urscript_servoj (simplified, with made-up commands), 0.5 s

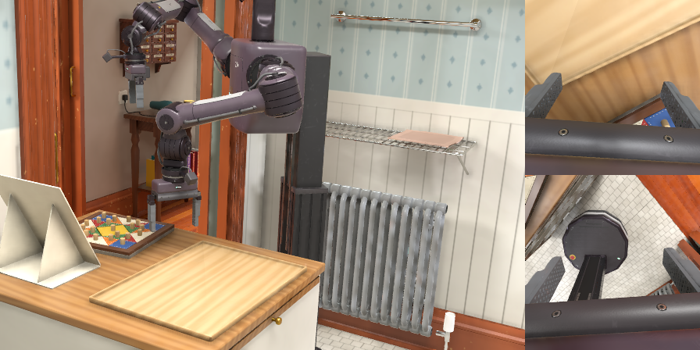R joints -40 142 60 114 -77 38 154, 423 -160 338, -4 3 -100, 10 -99 -4, 110. L joints 95 79 -112 115 -74 -7 49, 372 364 98, 0 1 -100, 97 25 0, 110. Torso joints 784. Base. Camera 631 2052 682, -27 -93 -25, -96 27 5
right: servoj([-0.7068, 2.4734, 1.0430, 1.9868, -1.3368, 0.6596, 2.6879])
right: rq_move(0)
left: servoj([1.6518, 1.3837, -1.9525, 2.0147, -1.2964, -0.1209, 0.8608])
left: rq_move(0)
set_torso([0.784])
set_base([0.000, 0.000, 0.0000])

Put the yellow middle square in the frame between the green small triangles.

halt
